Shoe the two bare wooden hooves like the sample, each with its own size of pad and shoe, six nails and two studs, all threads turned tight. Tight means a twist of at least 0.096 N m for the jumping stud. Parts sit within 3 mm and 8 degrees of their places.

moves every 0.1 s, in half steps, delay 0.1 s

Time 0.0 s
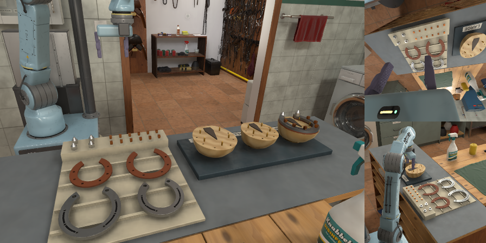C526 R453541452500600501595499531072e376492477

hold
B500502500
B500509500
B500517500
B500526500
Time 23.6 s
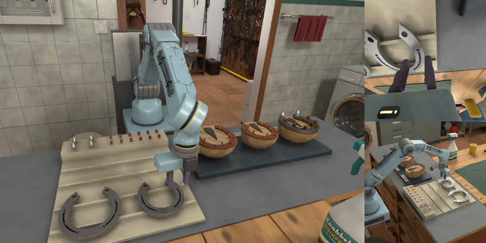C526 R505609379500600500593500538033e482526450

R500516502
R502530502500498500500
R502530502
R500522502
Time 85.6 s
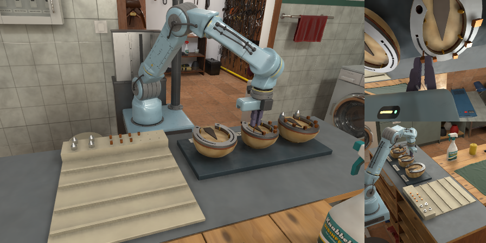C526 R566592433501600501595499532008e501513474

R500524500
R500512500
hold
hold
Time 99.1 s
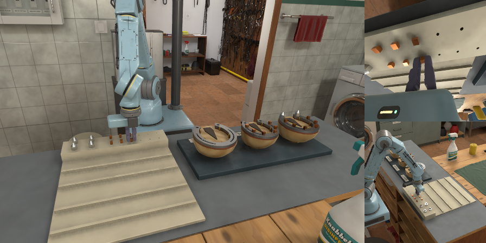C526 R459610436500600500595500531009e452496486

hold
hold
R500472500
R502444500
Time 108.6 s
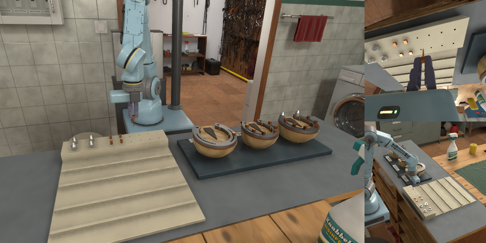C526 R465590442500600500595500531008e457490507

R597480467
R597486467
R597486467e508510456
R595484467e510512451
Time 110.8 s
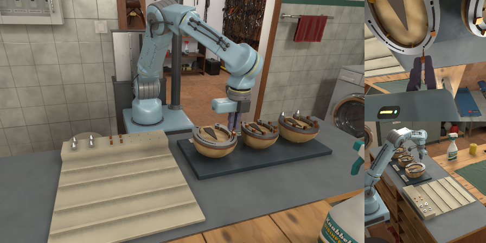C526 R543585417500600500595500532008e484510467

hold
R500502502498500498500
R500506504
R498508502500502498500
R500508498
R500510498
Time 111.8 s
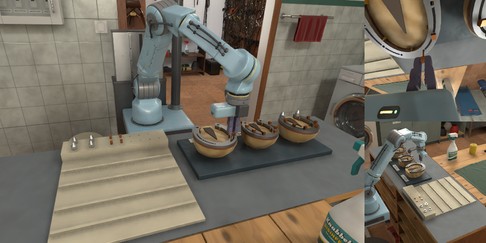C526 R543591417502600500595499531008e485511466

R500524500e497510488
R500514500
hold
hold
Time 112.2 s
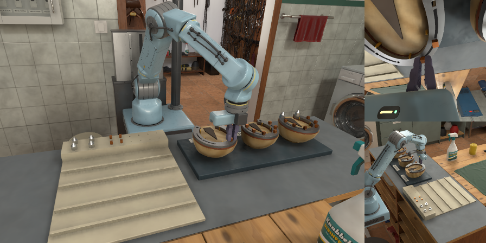C526 R543596417502600500595499531008e484513464

R500500500500498500510
R500500500500498500508
hold
hold
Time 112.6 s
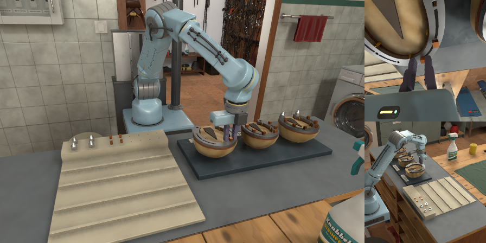C526 R543596417502600500595499532016e484513464

hold
R502498500
R504492502
R502480502
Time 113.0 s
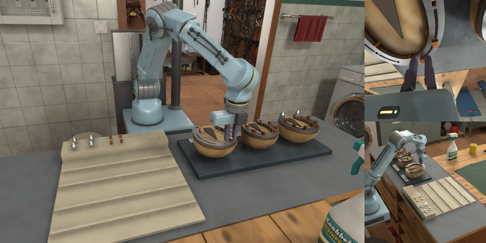C526 R543595417502600500595499531016e484513465

R496470502500500500504
R470478505
R442492511
R417498514
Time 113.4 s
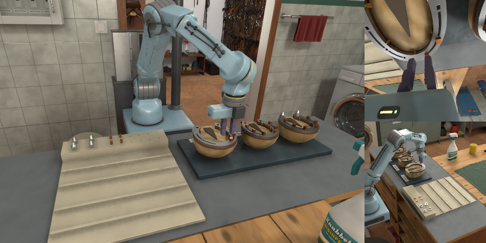C526 R537591418502600500595499531020e480509468

R399500517
R391500521
R391500521500500502500
R393504521
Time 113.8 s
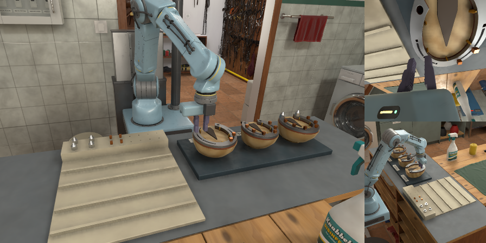C526 R514591422501600499595499531020e468501477

R393510519
R397516519
R399522519
R397524519
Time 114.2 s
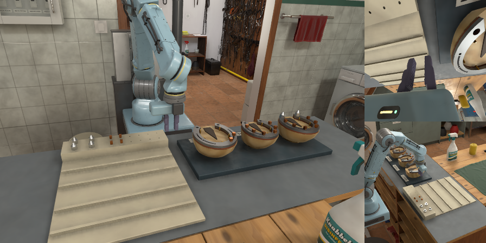C526 R491594426501600499595499531020e459497485

R395524521502500502500
R395524521e463494518
R397524519e461496514
R399522517
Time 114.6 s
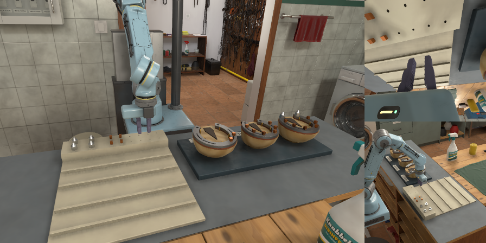C526 R468600430501600500595499531020e451495489

R407522519
R433522513
R464520508
R484514503
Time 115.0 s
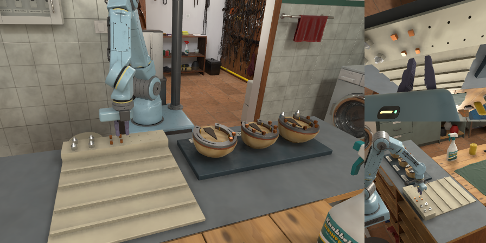C526 R453604433501600500595499531020e446496490

R492506500
hold
R500500500
hold
R500500500
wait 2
R500512500
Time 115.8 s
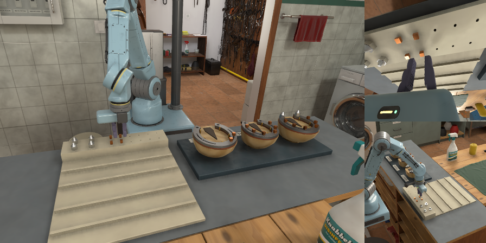C526 R452605433500600500595500531020e445496489

R502524500
R502524500
R498518500500498500480
R496510500
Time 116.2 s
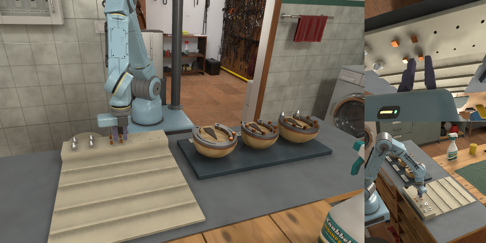C526 R452609433500600500595500531020e444497486

R494504498
hold
hold
hold
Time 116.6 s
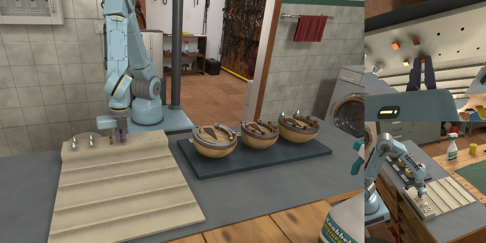C526 R451610433500600500595500532008e444498485

R500474500
R500446500
R506424502
R518414499
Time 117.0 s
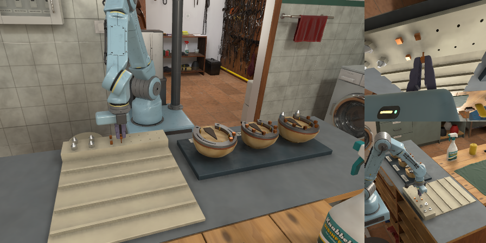C526 R451603433500600500595500532008e447494493

R550428502
R580454502
R600472501
R604482503500502500500
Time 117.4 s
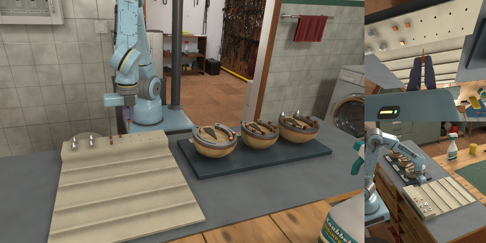C526 R464589434500600500595500532008e454492500

R602486503
R602484503
R602484503
R604484501
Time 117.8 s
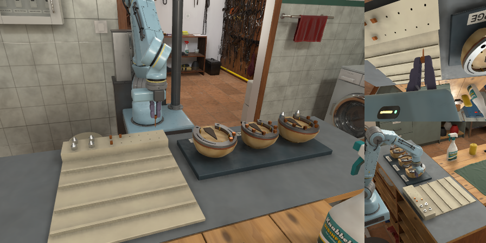C526 R487585435500600500595500531008e459492498

R604486501e519510469
R606488503e520512465
R604492503e526514463
R606496503
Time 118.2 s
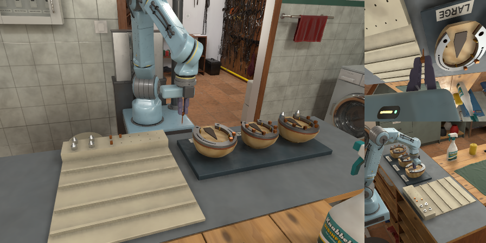C526 R510582435500600500595500531008e465495490

R602500503
R604500503
R600502503
R590504502
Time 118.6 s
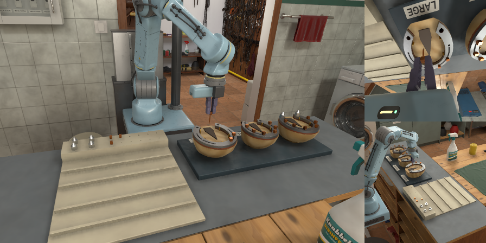C526 R533582436500600500595500531008e475500481

R562512501
R528520501
R508516502
R504510500
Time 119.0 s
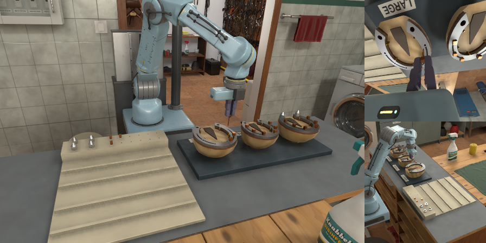C526 R544585437500600500595500531008e481503477

R502504500
hold
hold
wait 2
R498502502
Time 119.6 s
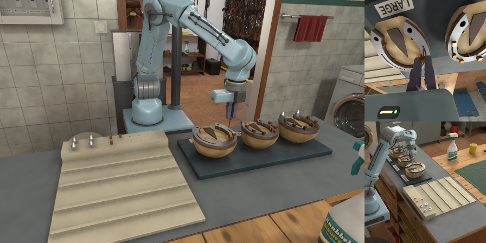C526 R545586437500600500595500531008e481503477

R498506504
R500508502
R502508498
R500510498
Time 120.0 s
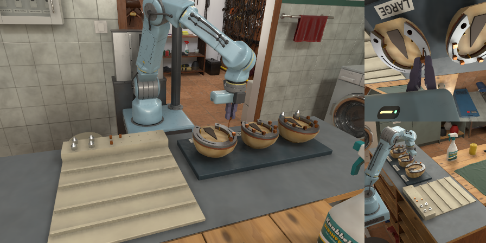C526 R544587437500600500595500531008e481504476

R500512500
R500526500
R500536500
R500534500
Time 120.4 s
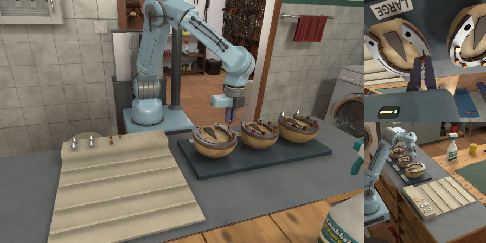C526 R544592437500600500595500531008e482505474

R500524502
R500512500
R500504500
hold
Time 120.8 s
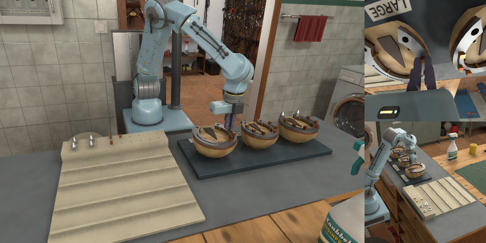C526 R544596437500600500595500531008e483506473

hold
R500500500500500500510
R500500500500500500508
hold
hold
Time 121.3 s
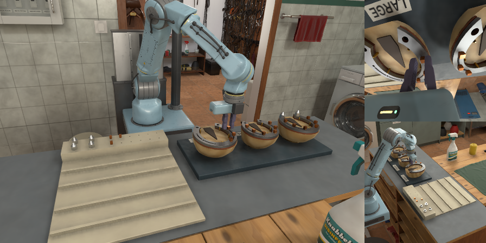C526 R544596437500600500595500531016e483506473

hold
R502496502
R504486502
R502474500e492496504
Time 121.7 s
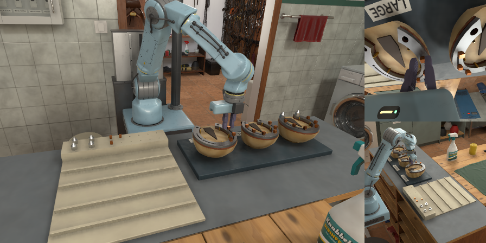C526 R545594437500600500595500531016e483506474

R486474501500500500504e480490509
R460486502
R434496505
R412500504
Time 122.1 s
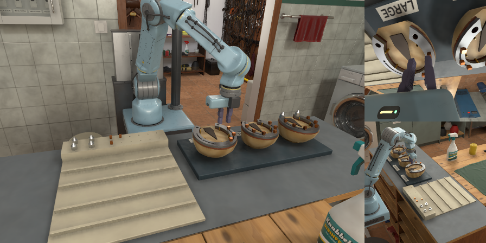C526 R537591438500600500595500531020e477502477

R402498507
R400498507
R398500507
R400504507
